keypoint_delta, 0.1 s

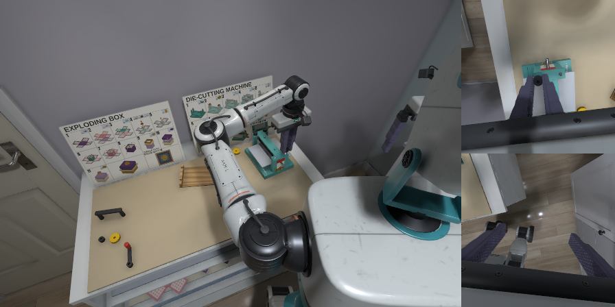R 511 528 499, 0 100 0, 100 0 -1, 128. L 177 649 630, 0 100 0, -91 0 -42, 17. Base. Camera 784, -4 73 69, 100 6 0

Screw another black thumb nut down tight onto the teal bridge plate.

R500500500 L499505500515500507484500493 B500500500
